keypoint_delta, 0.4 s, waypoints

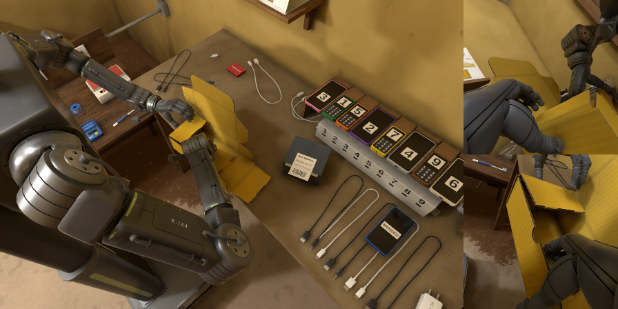R -164 797 481, -4 98 -17, 2 17 99, 81, tips 13 -7 103, 17 89 104, 4 84 104, -11 91 102, -23 88 86. L -226 739 613, 67 60 -43, -62 78 12, 55, tips 15 -2 104, 17 -70 105, 3 -70 105, -10 -70 102, -23 -72 92. Base. Camera 1668, -7 84 54, 100 9 0

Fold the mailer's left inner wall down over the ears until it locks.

R499518503497491491494501480t499501500i500501499m507520499r500499500l500500500 L503501494511486496489510498t511478498i500500500m500500500r500500500l500500500 B500500500
